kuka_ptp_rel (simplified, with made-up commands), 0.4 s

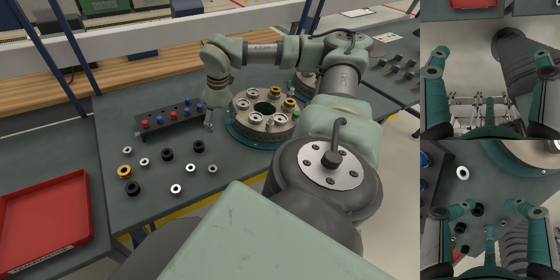R joints 87 86 -93 115 -125 103 20, 353 -475 108, 0 -1 -100, -92 39 0, 60, tips 0 -38 147, 33 19 147, -32 19 146. L joints 117 34 -78 117 -103 128 -47, 355 126 365, 0 0 -100, 0 -100 0, 142, tips 0 82 147, 71 -41 147, -71 -41 147. Torso joints 418. Base. Head -53 49. Camera 72 -65 583, 39 -53 -75, -80 -60 0

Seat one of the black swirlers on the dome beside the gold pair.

R: PTP_REL {A1 -1.01, A2 -7.27, A3 -6.54, A4 -0.91, A5 -0.31, A6 -8.14, A7 12.11}
R: GRIP(60.1)
L: PTP_REL {A1 0.31, A2 -0.12, A3 0.09, A4 -0.16, A5 0.16, A6 0.21, A7 -0.06}
SET_torso({t1 -2.0})
